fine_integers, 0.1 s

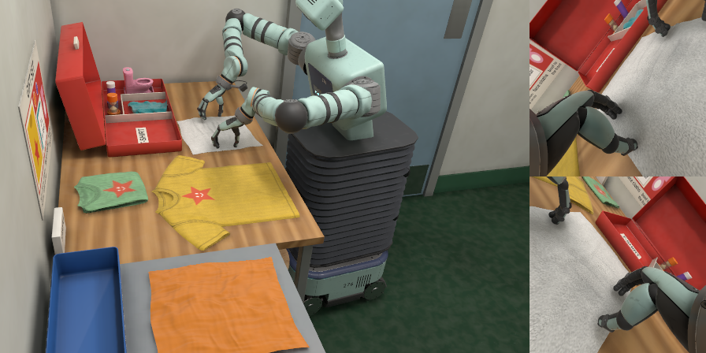R 492 -188 808, -1 0 -100, 99 11 -1, 47, tips 13 9 105, 18 69 106, 4 69 105. L 496 8 793, 0 0 -100, -96 27 0, 48, tips 13 -9 105, 18 -69 105, 3 -69 105. Base. Camera 985 1469 1671, -34 -77 -55, -93 36 7
49192,-18776,80843,-20896,-23343,19,4745,1295,898,10450,1756,6890,10572,387,6916,10512,49588,830,79268,19020,-24976,55,4781,1291,-907,10459,1816,-6948,10516,338,-6947,10514,0,0,0

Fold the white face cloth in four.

49651,-18934,79972,-20837,-23483,77,4751,1301,873,10449,1749,6832,10574,391,6932,10513,49576,894,79022,19008,-24954,2,4834,1230,-899,10458,1809,-6886,10518,334,-7026,10650,2,-4,1
